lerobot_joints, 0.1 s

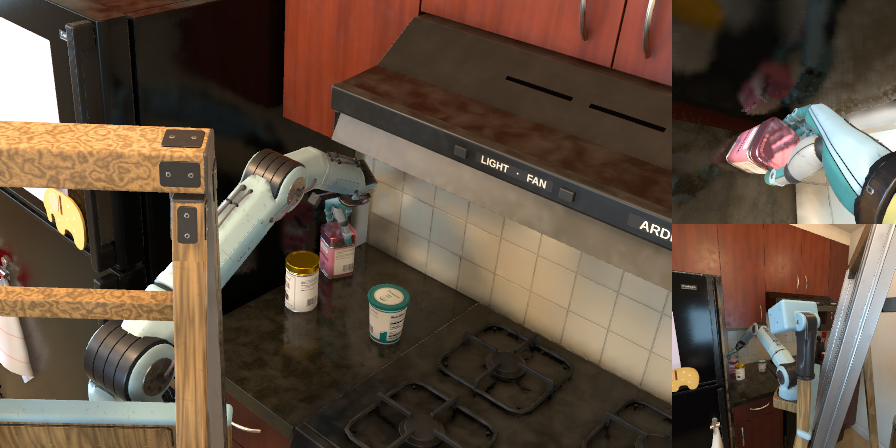R joints 38 58 7 61 34 38 -83, 923 -442 1030, 7 -14 -99, 93 37 1, 77, tips 13 1 125, 21 92 126, 4 93 125, -12 90 122, -28 90 109. Torso joints 725. Camera -928 -332 2127, 86 -5 -50, -2 -100 5
{"j1.pos": 37.6, "j2.pos": 57.6, "j3.pos": 7.3, "j4.pos": 61.1, "j5.pos": 34.4, "j6.pos": 38.1, "j7.pos": -82.9, "grip.pos": 80, "thumb_x.pos": 13.5, "thumb_y.pos": 1.1, "thumb_z.pos": 124.9, "index_x.pos": 21.0, "index_y.pos": 92.4, "index_z.pos": 125.7, "middle_x.pos": 4.1, "middle_y.pos": 93.0, "middle_z.pos": 125.3, "ring_x.pos": -12.1, "ring_y.pos": 90.2, "ring_z.pos": 121.8, "little_x.pos": -27.6, "little_y.pos": 90.4, "little_z.pos": 108.8, "t1.pos": 725.2}

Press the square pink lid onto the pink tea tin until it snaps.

{"j1.pos": 37.4, "j2.pos": 58.2, "j3.pos": 7.0, "j4.pos": 60.6, "j5.pos": 34.1, "j6.pos": 38.4, "j7.pos": -82.5, "grip.pos": 65, "thumb_x.pos": 14.6, "thumb_y.pos": 20.1, "thumb_z.pos": 124.9, "index_x.pos": 20.7, "index_y.pos": 82.2, "index_z.pos": 125.7, "middle_x.pos": 4.1, "middle_y.pos": 86.4, "middle_z.pos": 124.5, "ring_x.pos": -12.5, "ring_y.pos": 87.7, "ring_z.pos": 121.9, "little_x.pos": -27.6, "little_y.pos": 90.5, "little_z.pos": 109.0, "t1.pos": 725.2}
